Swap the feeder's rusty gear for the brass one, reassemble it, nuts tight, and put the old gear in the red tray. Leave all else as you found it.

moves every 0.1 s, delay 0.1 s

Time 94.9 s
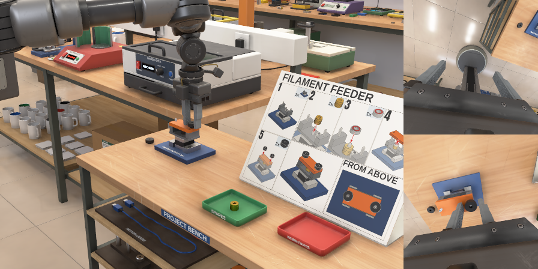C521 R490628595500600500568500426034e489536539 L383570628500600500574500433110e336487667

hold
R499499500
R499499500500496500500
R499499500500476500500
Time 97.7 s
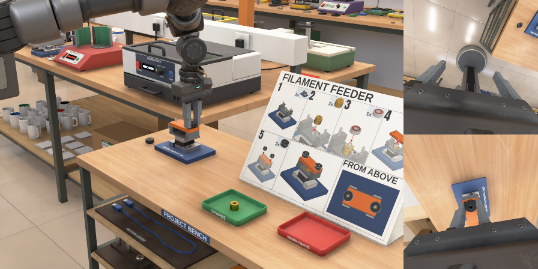C521 R490628595500600500434500425024e487528542 L383570628500600500574500433110e336487668

hold
R499499500500496500500
hold
hold
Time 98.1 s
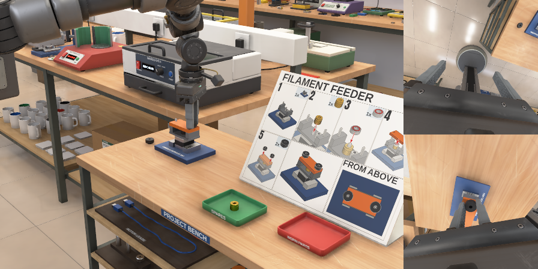C521 R490628595500600500467500406024e487526542 L383570628500600500574500433110e336487668

R499499500500500500510
hold
hold
hold
hold
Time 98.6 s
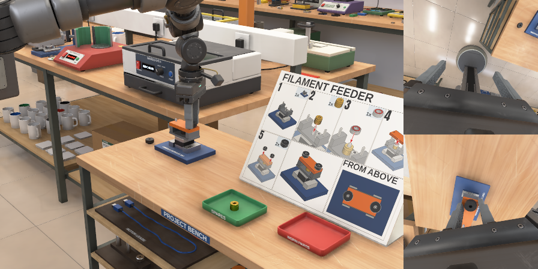C521 R490628595500600500467500406034e487526542 L383570628500600500574500433110e336487668

hold
R501500500500513500500
R500500500500536500500
R500500500500556500500
R500500499500565500500
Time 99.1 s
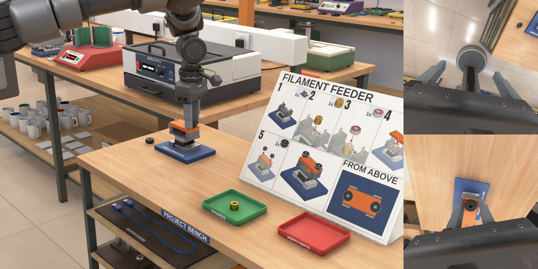C521 R490628595500600500451500413034e487527542 L383570628500600500574500433110e336487668

R500500499500567500500
R500500500500567500500
R500500500500567499500
R500500500500567499500e502509497
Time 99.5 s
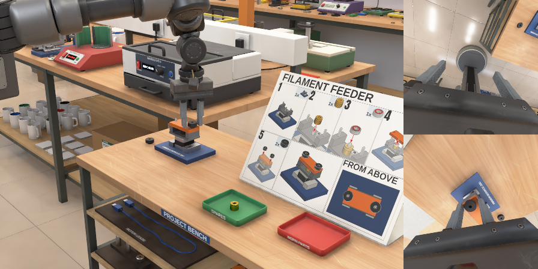C521 R490628595500600500402500480034e488532540 L383570628500600500574500433110e336487668

R500500500500567499500
R500500500500566500500e501502498
R499500500500566500500
R500499500500566500500e500501500
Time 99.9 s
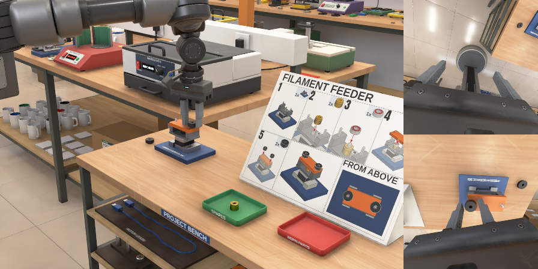C521 R490628595500600500421500562034e489535539 L383570628500600500574500433110e336487668

R500500500500567500500e500499500
R500500500500567500500
R499500500500567500500e499497502
R500500500500567500500
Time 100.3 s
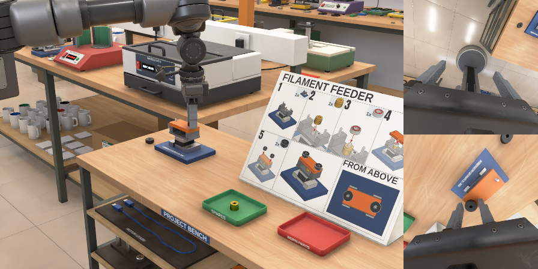C521 R490628595500600500496500600034e489536539 L383570628500600500574500433110e336487668

R500499500500566500500e499496502
R500500500500567500500
R500499500500567500500e499496501
R500500500500567500500e500500500
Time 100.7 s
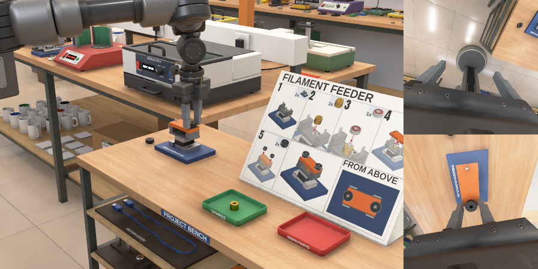C521 R490628595500600500573500568034e489535539 L383570628500600500574500433110e336486668

R500500500500567500500e500499500
R499499500500567500500e500498500
R500501499500567500500
R500499500500567500500
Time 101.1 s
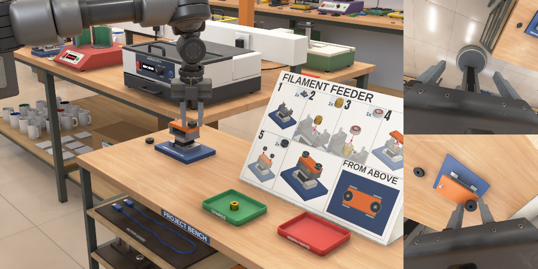C521 R490628595500600500599500488034e489535539 L383570628500600500574500433110e336486668

R500500500500554500500
R500500500500531500500
hold
hold
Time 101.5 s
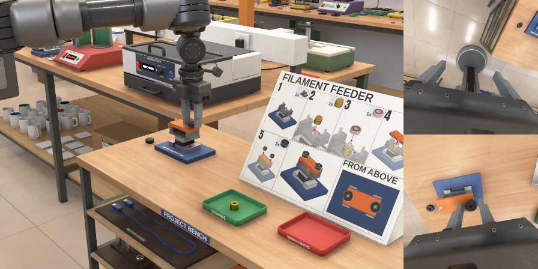C521 R490628595500600500569500427034e489538538 L383570628500600500574500433110e336487668

hold
R500500500500500500466
hold
hold
hold
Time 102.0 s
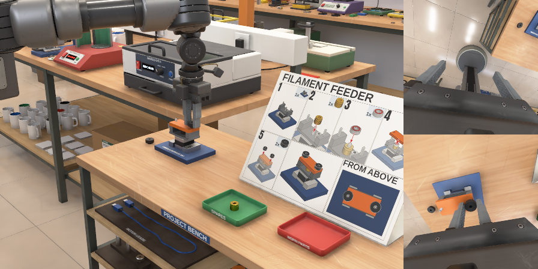C521 R490628595500600500568500426025e489538538 L383570628500600500574500433110e336487668

R500500500500487500500e499494502
R500500500500464500500
R500500500500444500500
R499500500500435500500
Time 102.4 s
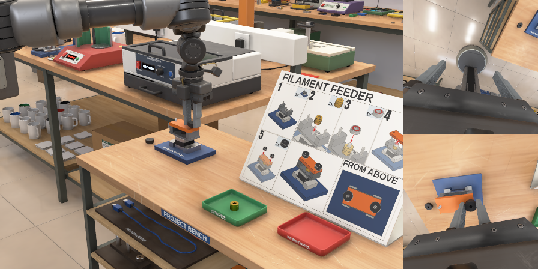C521 R490628595500600500580500439024e489536538 L383570628500600500574500433110e336487668

R499500500500434500500e498488503
R499499500500433500500
R499499500500433500500
R499499500500433500500e497487504
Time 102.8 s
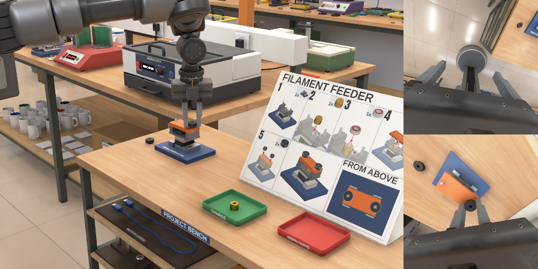C521 R490628595500600500598500520024e489532539 L383570628500600500574500433110e336487668

R499499500500433500500
R499499500500433500500
R499499500500433500500e498496504
R499499500500433500500
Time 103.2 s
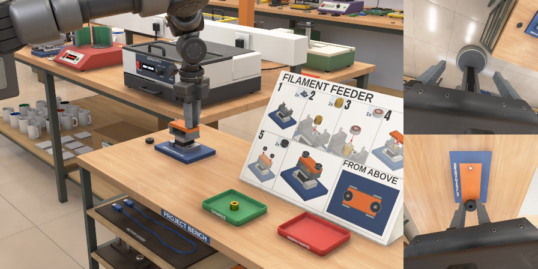C521 R490628595500600500539500592024e487528541 L383570628500600500574500433110e336487668

R499499500500433500500e500500500
R499499500500433500500
R499499500500433500500e501502498
R499499500500433500500
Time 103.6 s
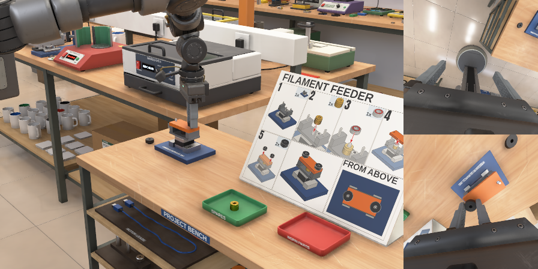C521 R490628595500600500454500589024e487527541 L383570628500600500574500433110e336487668

R499499500500434500500e501503499
R499499500500433500500
R499499499500433500500e501502498
R499499499500433500500
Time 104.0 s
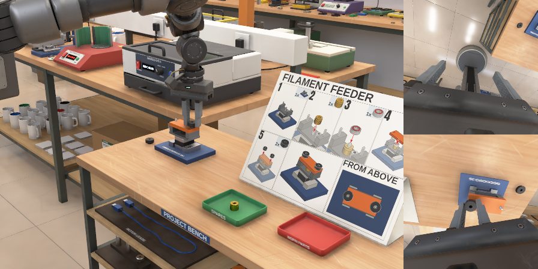C521 R490628595500600500403500523024e487527542 L383570628500600500574500433110e336487668

R499499499500433500500e501502498
R499499499500434500500
R499499500500434500500e501501498
R499499500500433500500
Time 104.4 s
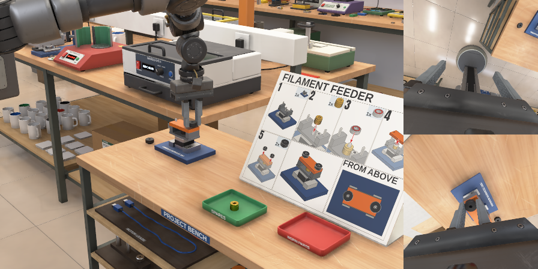C521 R490628595500600500414500450024e487527541 L383570628500600500574500433110e336487668

R500499500500446500500
R500499500500469500500
hold
hold
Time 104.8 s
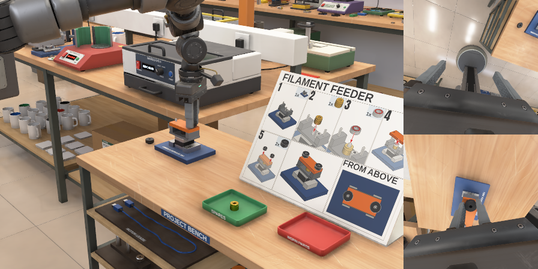C521 R490628595500600500466500406024e487526542 L383570628500600500574500433110e336487668

hold
hold
R500499500500500500510
hold
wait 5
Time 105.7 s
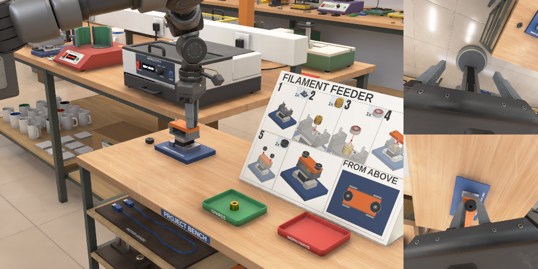C521 R490628595500600500467500406027e487526542 L383570628500600500574500433110e336487668

hold
R499500499500504500500
R499500499500524500500
R500500500500547500500
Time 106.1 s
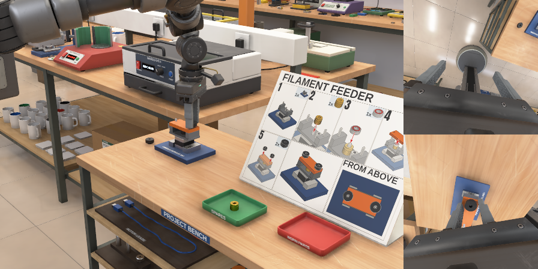C521 R490627595500600500464500407034e487526542 L383570628500600500574500433110e336487668

R500500500500563500500
R500500500500566499500
R500501500500567500500
R500500500500567500500
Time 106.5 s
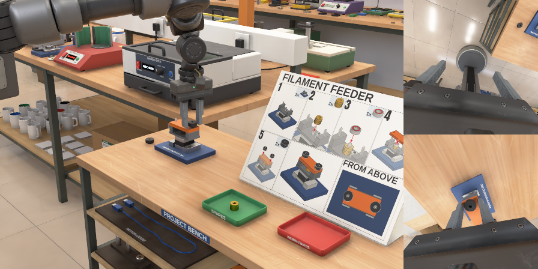C521 R490628595500600500405500469034e488531540 L383570628500600500574500433110e336487668

R500500500500568500500
R500500500500567500500
R500500500500567500500e501504498
R500500499500566500500e500499500
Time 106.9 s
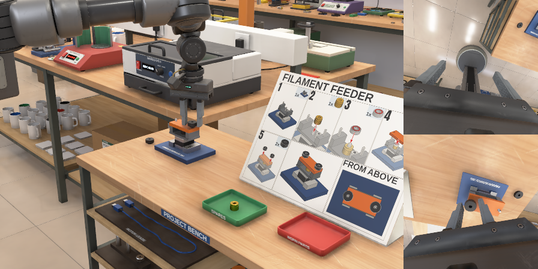C521 R490628595500600500410500543034e489535539 L383570628500600500574500433110e336487668

R500499500500567500500
R499500500500566500500e499499502
R500501500500567500500
R500500500499567500500e499495502
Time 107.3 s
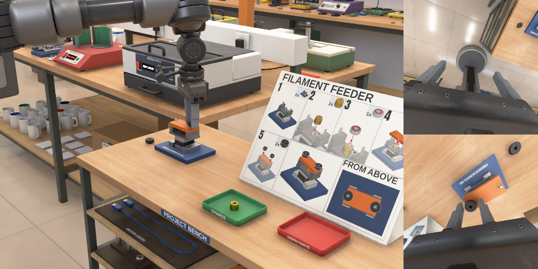C521 R490628595500600500485500599034e489535538 L383570628500600500574500433110e336487668

R500499500500566500500
R500499500500566500500e499497502
R499500500500567500500e500501500
R500500500500567500500e500497500
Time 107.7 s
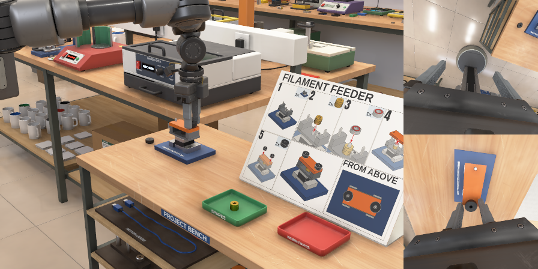C521 R490628595500600500557500582034e489535538 L383570628500600500574500433110e336487668

R500500500500567500500e500499500
R500499500500567500500
R499500500500567500500e500498500
R499501499500567500500
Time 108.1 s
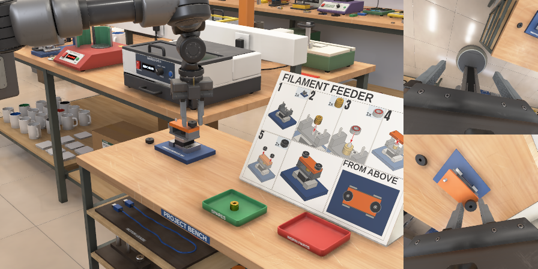C521 R490628595500600500600500499034e489536538 L383570628500600500574500433110e336487668

R500500500500567500500e500498500
R500500500500562500500e500499500
R500499500500542500500
R500499500500520500500
